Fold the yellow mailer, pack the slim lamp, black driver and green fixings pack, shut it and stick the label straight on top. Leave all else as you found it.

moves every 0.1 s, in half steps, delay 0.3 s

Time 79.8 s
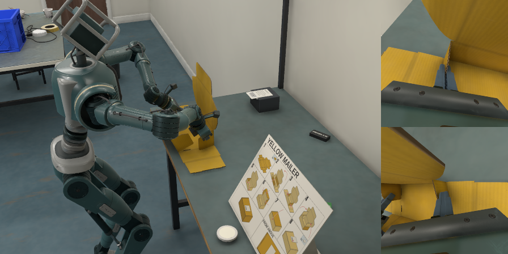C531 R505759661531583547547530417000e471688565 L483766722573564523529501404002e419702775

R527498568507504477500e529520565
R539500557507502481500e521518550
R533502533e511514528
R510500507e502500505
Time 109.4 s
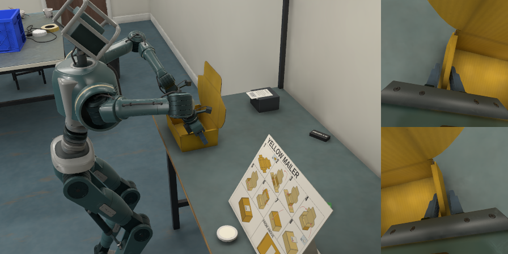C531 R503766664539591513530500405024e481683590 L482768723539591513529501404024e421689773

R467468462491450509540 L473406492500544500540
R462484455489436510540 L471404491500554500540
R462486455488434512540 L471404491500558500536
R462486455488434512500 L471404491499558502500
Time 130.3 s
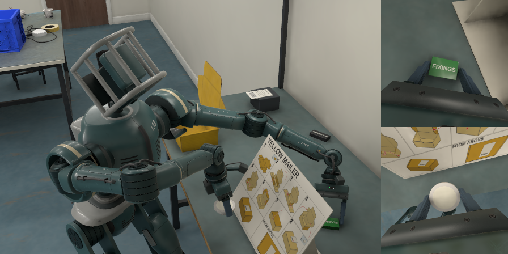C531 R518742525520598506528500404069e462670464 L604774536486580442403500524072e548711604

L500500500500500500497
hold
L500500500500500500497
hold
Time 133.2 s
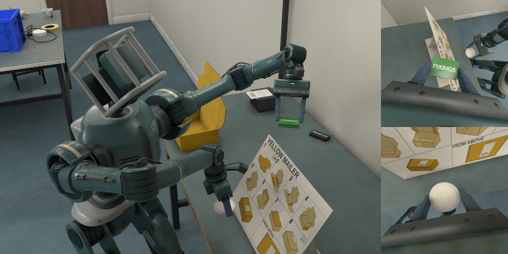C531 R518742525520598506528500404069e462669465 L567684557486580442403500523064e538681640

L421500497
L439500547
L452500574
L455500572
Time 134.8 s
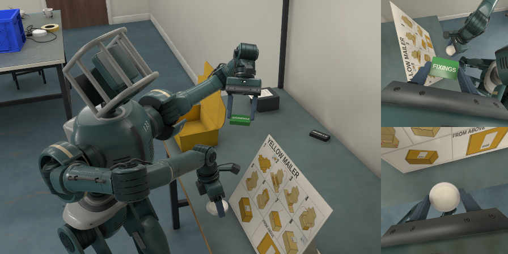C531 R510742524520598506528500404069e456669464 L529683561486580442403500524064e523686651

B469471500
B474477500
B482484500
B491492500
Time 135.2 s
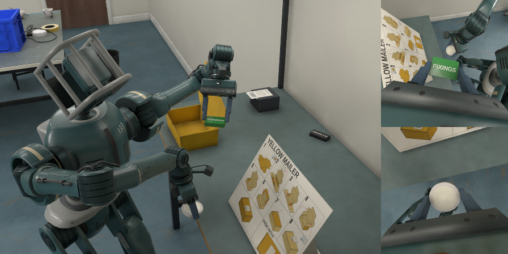C531 R489742523520598506528500404069e436669462 L508683559486580442403500524064e504686649

B498499502
B499505507
B497509514
B494513521
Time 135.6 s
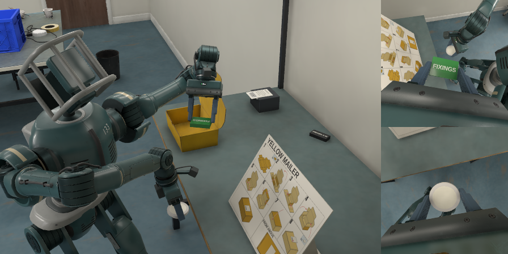C531 R480742522520598506528500404069e425669462 L499683559486580442403500524064e493686649

B492517527
B490521533
B488524539
B486528544
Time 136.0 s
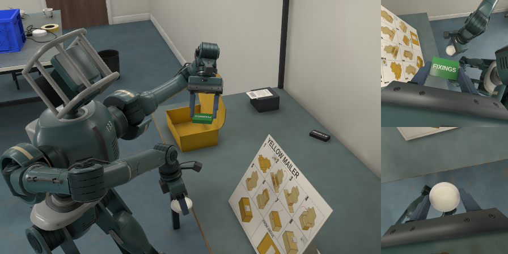C531 R484742530520598507532500405069e430669466 L501683568489580441402500519064e491686655

B485530549
B484533553
B483535556
B482537559
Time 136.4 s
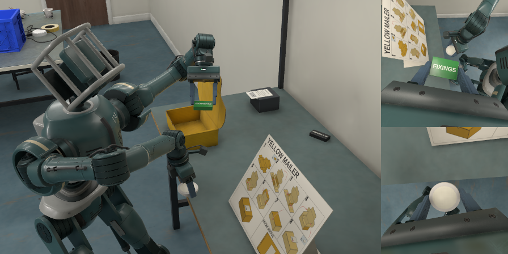C531 R488742553519598509543500410069e442669482 L501683592496580440400500507064e481686676

B481537561
B481538562
B481538563
B481539563
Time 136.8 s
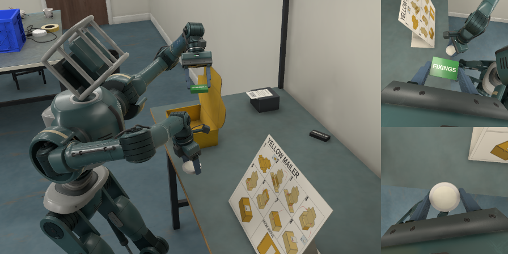C531 R491742585517598512557500418069e456669507 L497683626506580440400500491064e464686705

B481538562
B481537560
B482535558
B484534554
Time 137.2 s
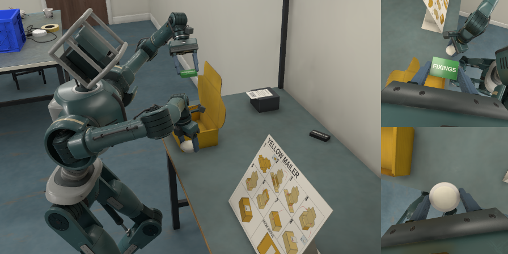C531 R487742621514598515571500430069e467669537 L486683662516580442404500473064e439686734

B485532550
B486529546
B488525542
B490522536
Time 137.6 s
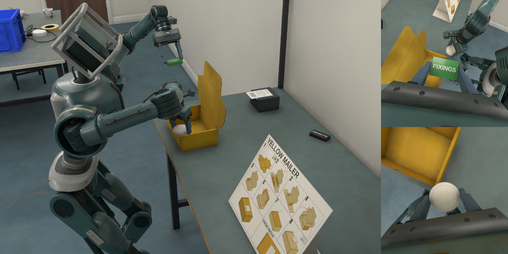C531 R478742652512598517582500443069e472669567 L470683693526580446410500457064e411686756

B491519530
B493515524
B495511518
B497507511
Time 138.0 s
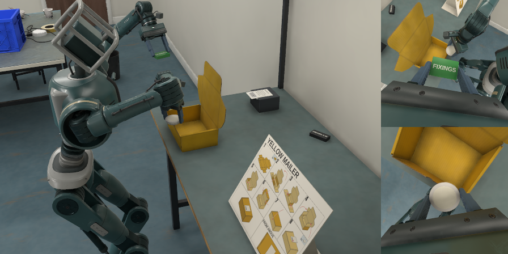C531 R469742673510598518588500452069e473669589 L456683712532580449415500447064e389686769

hold
hold
hold
hold
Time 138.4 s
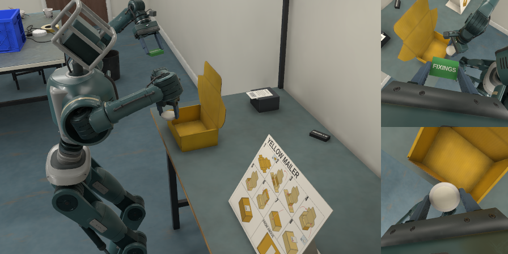C531 R464742681509598518590500457069e472669599 L449683720534580451418500443064e378686774

hold
R525502514500530500500
R550504527500562500500
R563506535500576500500
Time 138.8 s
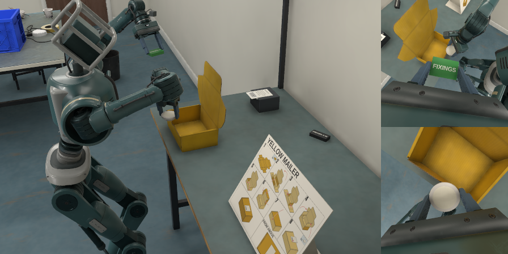C531 R464742680509598519590500457069e472669599 L450683719534580451418500443064e378686774

R561506535500576500500
R561506533499576498500
R557504532499570498500
R536502519501544498500
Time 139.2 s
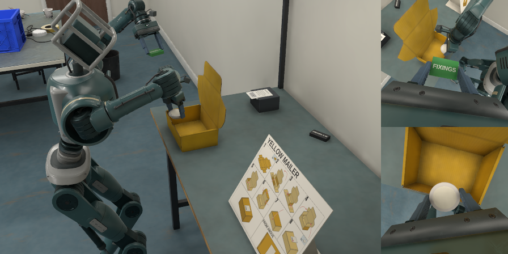C531 R474743686515598513565500424069e471669605 L450683719534580451418500443064e378686774

hold
R500500500500502500500
R500498500500500500500
hold
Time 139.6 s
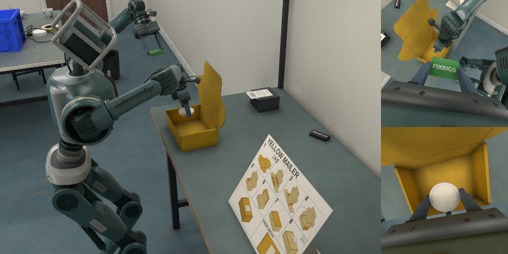C531 R483744691520598506529500404069e468672615 L450683719534580451418500443064e378686774

R500504500
R496534499
R494566500
R496584501
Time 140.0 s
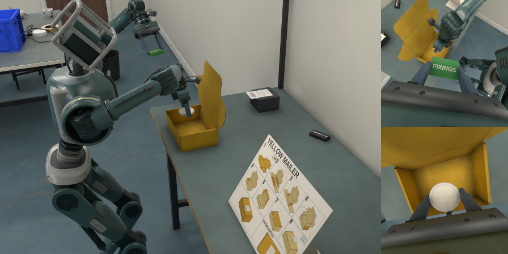C531 R483744691520598506529500404069e468672615 L450683719534580451418500443064e378686774

R498584499
R498584499
R498578499
R500554500
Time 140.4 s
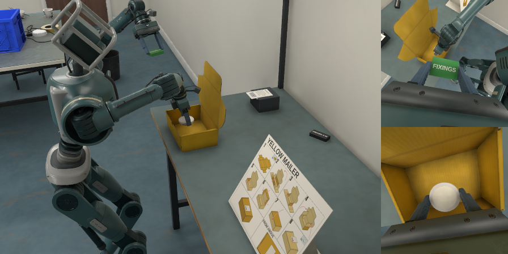C531 R483757691520598506529500404069e469677617 L450683719534580451418500443064e378686774

R500528500
hold
R498504499500498500513
R500502500
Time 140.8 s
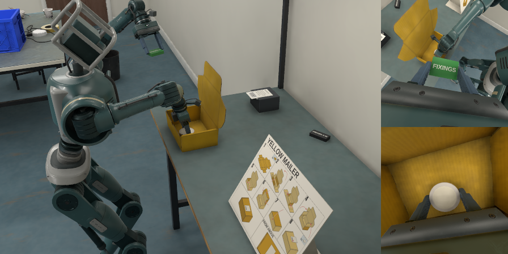C531 R483771691520598506529500404069e469686619 L450683719534580451418500443064e378686774

hold
hold
hold
hold
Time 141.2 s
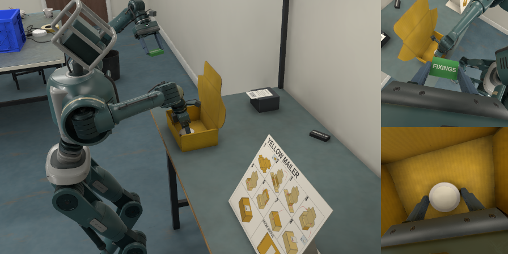C531 R483772691520598506530500405082e469687620 L450683719534580451418500443064e378686774

R500450500 L521530477500504500500
R500400500e497434482 L541560454500508500500
R504372501 L551574442500510500500
R502384492 L550572444500510500500
R505426456 L551574446500510500500
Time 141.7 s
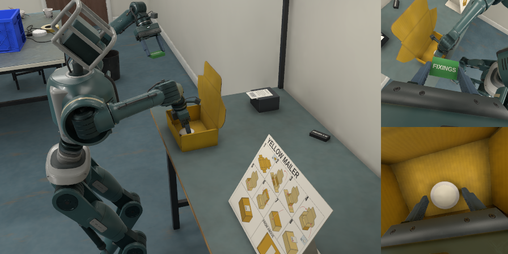C531 R483765691520598506530500405082e469685619 L452687716533580450417500445064e379686774

R509472415 L552574445500510500500
R514498391 L553572443501510498500
R512502389 L551572442501512498500
R512502391 L550572446498510499500e563504483
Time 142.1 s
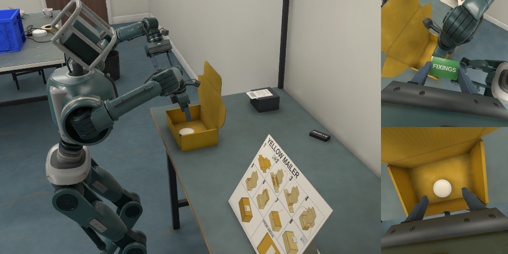C531 R483746685520598506530500405082e469671612 L463703705529580448413499451064e387686773

R512500391 L551574446498510499500
R512500391 L551572446501510498500
R512500391 L550574444500510500500
R512502391e482494399 L552572445500510500500
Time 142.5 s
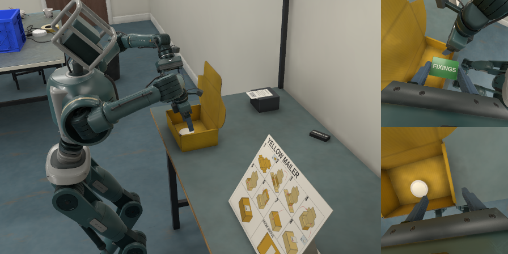C531 R486746662520598507530500405082e472666591 L473718693525580445409499458064e400688771

R511500393e474496398 L551574446500510500500
R511500393e468502397 L551572446501510498500
R512500391e462508397 L546568449501508498500
R512500391e455512399 L529542467
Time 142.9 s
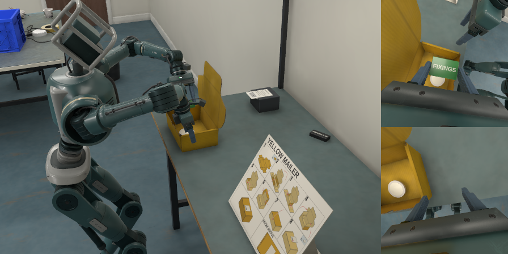C531 R489746639520598507530500405082e470665569 L484734681520580444406499466064e415692765

R513500393e450522402 L510516488
R511498393e444540400
R511500399e443546410
R507502435
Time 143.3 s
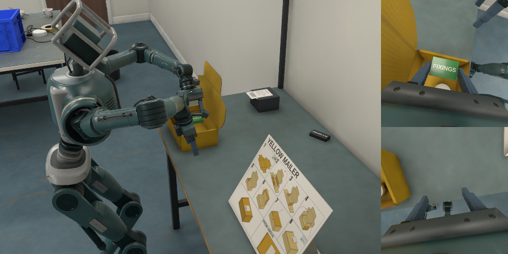C531 R491746616520598507530500405082e462666547 L491745672518580443405500470064e427697757

R503502476
hold
hold
hold
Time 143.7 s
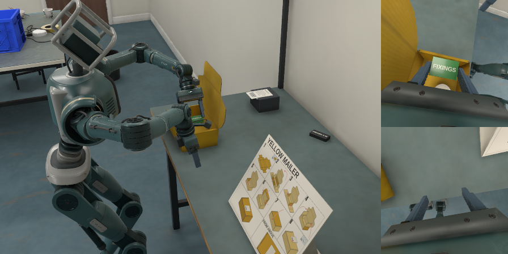C531 R493746599520598507530500405082e452674530 L491745672518580443405500470064e427697757

hold
L502500501
R502498501 L502498499
hold
hold
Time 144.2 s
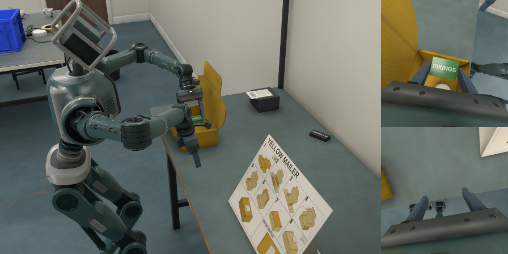C531 R493746599520598506530500405082e452674530 L491745673518580443405500470064e427697757

hold
L501534496
L500568494
L499588496
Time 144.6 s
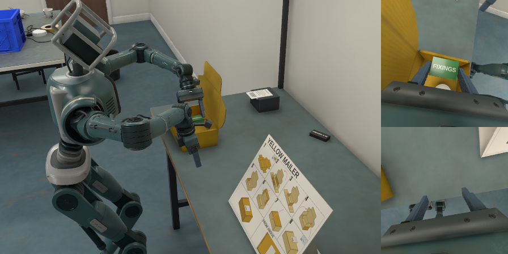C531 R493746599520598506530500405082e452674530 L492745672518580443405500470064e427697757

L501586498
L500586500
L499580502
L499556502
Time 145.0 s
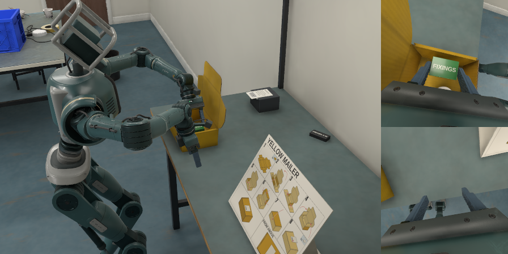C531 R493746600520598506530500405082e452674530 L492758671518580443405500470064e428702756

L500528500
L500510500
L502504501500500500513e505494497
L502500501
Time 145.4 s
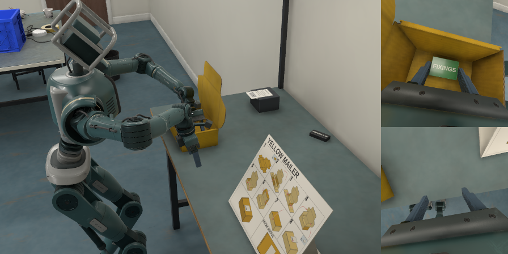C531 R493746600520598506530500405082e452674530 L492772671518580442405500470064e428710754

hold
hold
hold
hold
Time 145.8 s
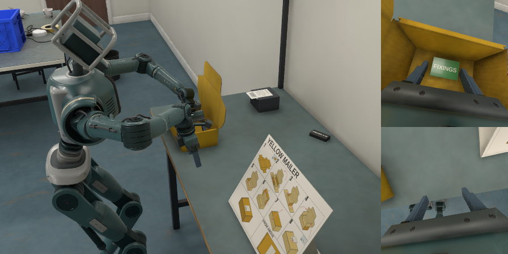C531 R493746599520598506530500405082e452674530 L492773671518580442405500470077e429709754

R504460478502502499525 L500450500
R511420457507504496500 L498398499
R512398445510504495500 L499370498
R512400445507504496500 L495376496
R515402448506504495500 L475392493
R514402448506504495500e461496478 L450408485
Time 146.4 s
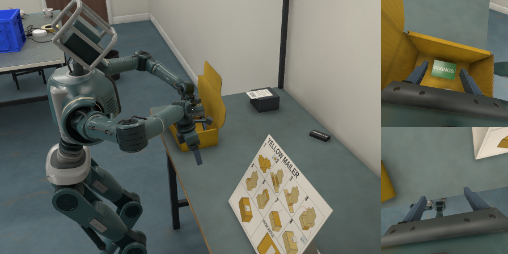C531 R494738595521597508529502404095e447674525 L492763672518580442405500470077e428705755

R514400448506502495500 L441416480
R514400448507502496500 L449418483e485456510
R514402448507504496500 L470418489e490458505
R514402448507504496500 L492418498e499464498
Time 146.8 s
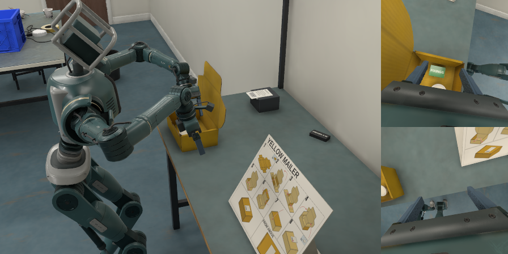C531 R497717584525596513526506404107e437675518 L487740670518580443405500470077e426695758

R514402448506504495500 L519418506e510466488
R514408452506504495500 L540418512
R509442469 L554416516
R503480488 L556422517
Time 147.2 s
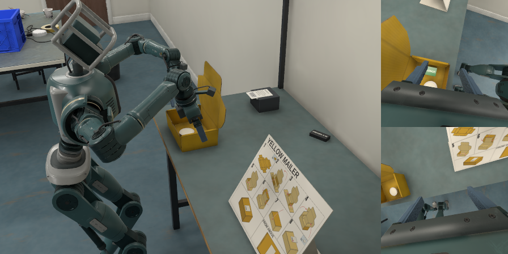C531 R499696573528594518525511404107e432674517 L480723668519580443405501470077e424687759

L538450511498502499500
hold
L502500501500500500500
R500500500
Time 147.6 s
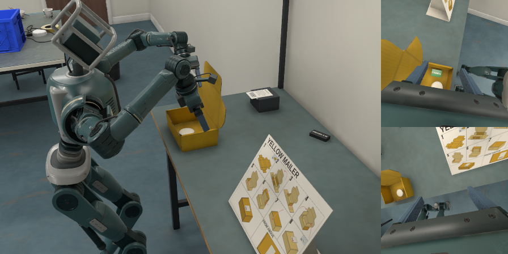C531 R500683566530593520523513404107e432671517 L490705671518580443405500470077e428680755

hold
B501498505
B502496513
B503494524
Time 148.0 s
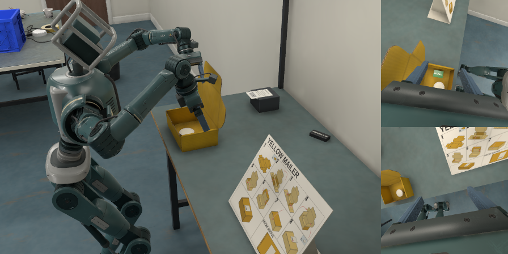C531 R500683566531593520523513404107e432671517 L492703671518580443404500471077e429680754

B504491533
B506489543
B507486551
B508485559
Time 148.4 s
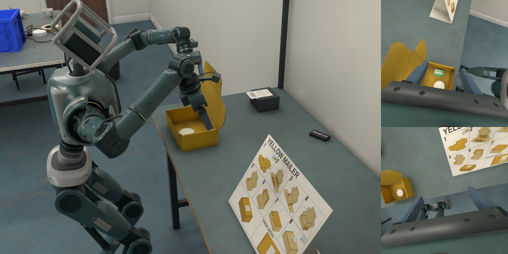C531 R504683569530593521527513405107e437671518 L491703674520580443406500467077e426680754

B509483565
B510481571
B511480576
B511479580
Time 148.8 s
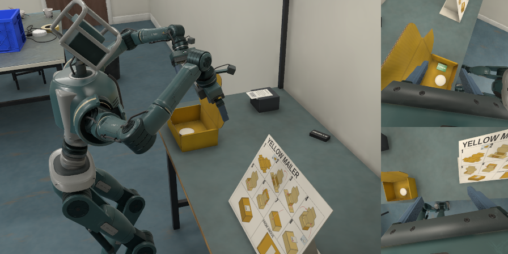C531 R516683583526593525540513409107e457671523 L489703685528580447411500454077e413680755

B512479583
B512478584
B512478584
B512478583
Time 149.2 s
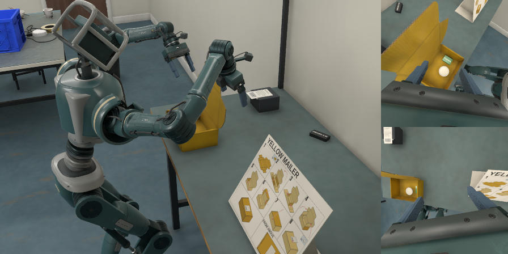C531 R531683608520593530559513420107e487671536 L482703701539580454423500436077e393680753

B511479581
B511480577
B510482572
B510483567
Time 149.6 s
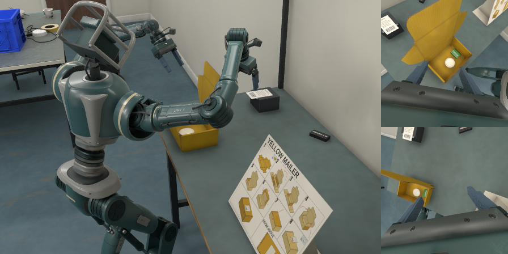C531 R541683638512593534576513437107e515671558 L471703717549580465441500419077e371680746

B508484560
B507486553
B506489544
B505491535
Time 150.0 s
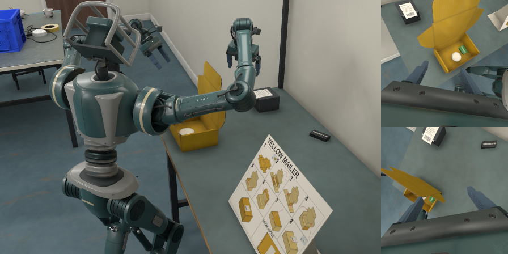C531 R543683666505593536588513455107e535671583 L457703729555580476460500408077e354680735

B503493525
B502496516
hold
hold
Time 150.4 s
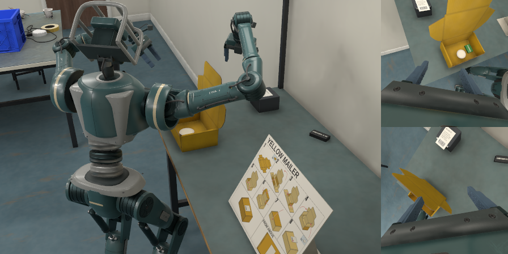C531 R541683684500593536593513467107e544671600 L448703734558580483472500404077e345680727

hold
hold
L500500500
hold
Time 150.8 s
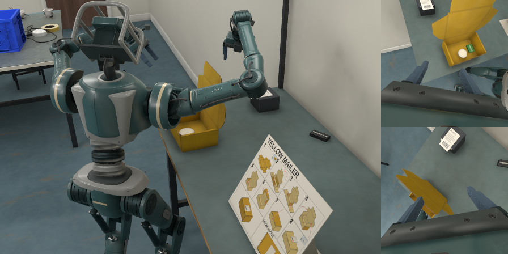C531 R540683688499593536594513469107e546671604 L446703735558580485475500403077e343680725

hold
R506504500
R538528511503504497500
R572554520505510495500
R589568524506512492500
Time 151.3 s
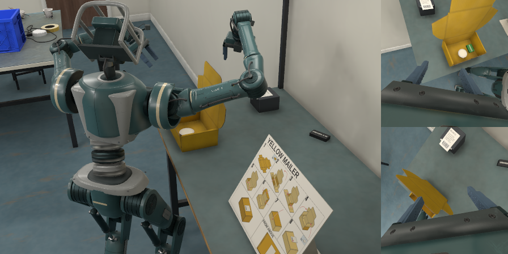C531 R540683688499593536594513469107e546671604 L446703735558580485475500403077e343680725

R592568525506512492500
R591566523506512492500
R592566525506514492500
R591568523506512490500
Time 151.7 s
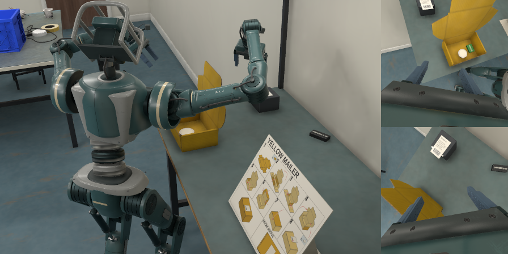C531 R555694692505592539593510464107e547676603 L446703735558580485475500403077e343680725

R591568523508512490500
R591566515508512492500e502506506
R591566507506512492500e502508506
R590564495508512490500e502514499
